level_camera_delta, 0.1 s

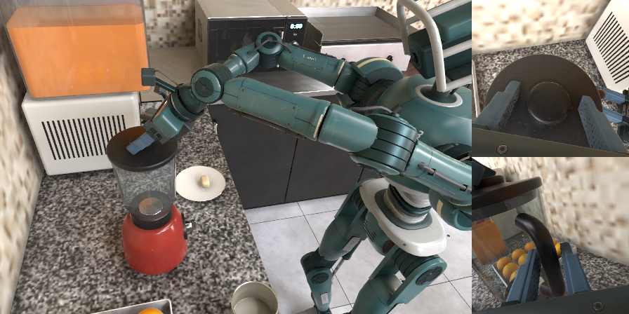R -200 544 697, -40 8 -91, -91 1 41, 25. L -168 443 598, -70 70 15, 21 -1 98, 70. Camera 832, 4 63 77, 100 -6 0

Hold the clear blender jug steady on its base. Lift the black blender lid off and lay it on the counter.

R500500501500500500475 L497504501500500500500
